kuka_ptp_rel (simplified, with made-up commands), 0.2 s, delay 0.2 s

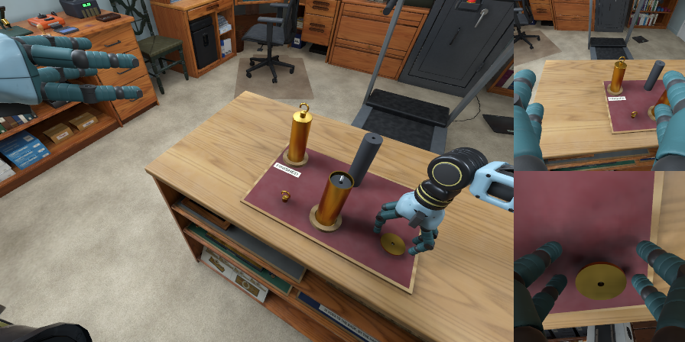R joints 92 57 -109 99 94 -75 160, 457 -270 36, -9 5 -99, -50 -87 0, 67, tips 19 -42 131, 19 42 131, -19 41 131, -19 -42 131. L joints -5 60 57 141 -84 72 -77, 403 286 422, 83 -47 -29, -47 -88 7, 112, tips 19 66 131, 19 -66 131, -19 -66 131, -19 66 131. Torso joints 704. Camera 130 16 562, 66 13 -74, 20 -98 0

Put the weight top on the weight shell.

R: PTP_REL {A1 0.44, A2 1.37, A3 -0.38, A4 3.77, A5 -4.13, A6 1.62, A7 -0.99}
R: GRIP(66.3)
